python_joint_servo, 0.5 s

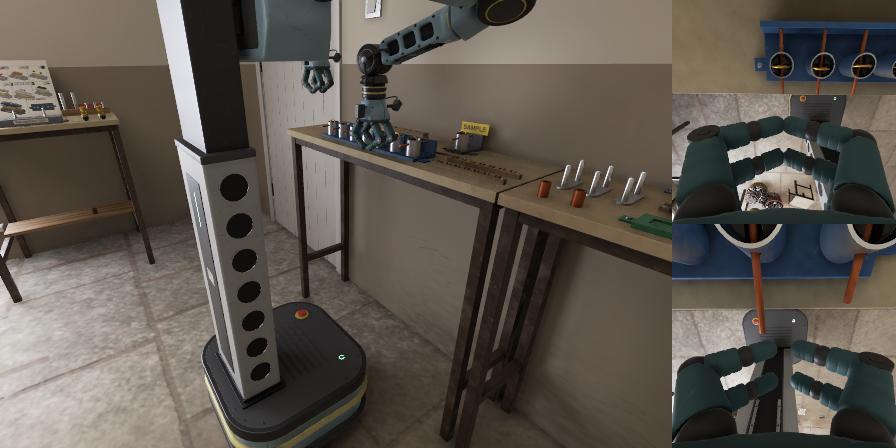R joints 83 30 -116 127 -114 71 13, 280 -64 844, 0 1 -100, -1 -100 -1, 11, tips 19 -14 109, 19 14 109, -19 14 109, -19 -14 109. L joints 93 82 -101 139 -96 84 -33, 325 265 960, 0 0 -100, 0 -100 0, 0, tips 19 6 109, 19 -7 109, -19 -7 108, -19 6 108. Torso joints 728. Base. Camera -314 -755 1063, 51 74 -43, 82 -57 -1
right.servo_j([1.448, 0.516, -2.020, 2.222, -1.984, 1.238, 0.235])
right.gripper.move(0.011)
right.move_thumb(0.019, -0.014, 0.109)
right.move_index(0.019, 0.014, 0.109)
right.move_middle(-0.019, 0.014, 0.109)
right.move_ring(-0.019, -0.014, 0.109)
left.servo_j([1.622, 1.433, -1.765, 2.429, -1.676, 1.472, -0.575])
left.gripper.move(0.000)
left.move_thumb(0.019, 0.006, 0.109)
left.move_index(0.019, -0.007, 0.109)
left.move_middle(-0.019, -0.007, 0.108)
left.move_ring(-0.019, 0.006, 0.108)
torso.move(0.728)
base.move(0.000, 0.000, 0.000)

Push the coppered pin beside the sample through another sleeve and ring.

right.servo_j([1.456, 0.522, -2.006, 2.163, -1.946, 1.224, 0.163])
left.move_thumb(0.019, 0.005, 0.108)
left.move_index(0.019, -0.006, 0.108)
left.move_middle(-0.019, -0.005, 0.107)
left.move_ring(-0.019, 0.005, 0.107)
